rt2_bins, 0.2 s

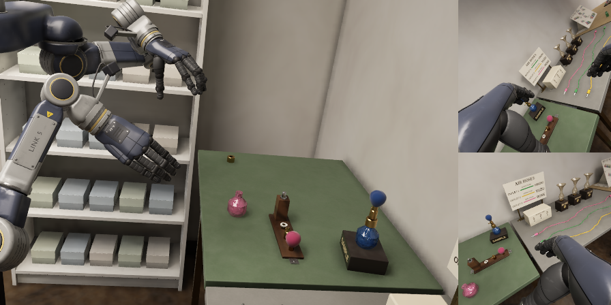R 453 -56 301, 33 65 -69, 87 -49 -4, 96, tips 15 -12 123, 21 106 124, 4 106 125, -13 107 122, -28 104 102. L 440 120 402, 33 -8 -94, -87 36 -34, 96, tips 15 12 123, 21 -106 124, 4 -106 125, -13 -107 122, -28 -104 102. Base. Camera 739 -906 697, -14 91 -38, 97 19 11

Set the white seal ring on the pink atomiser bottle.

0 128 127 128 128 128 128 0 128 128 128 128 128 128 128 128 128 128 128 128 128 128 128 127 127 128 128 128 128 0 128 128 128 128 128 128 128 128 128 128 128 128 128 128 128 129 129 130
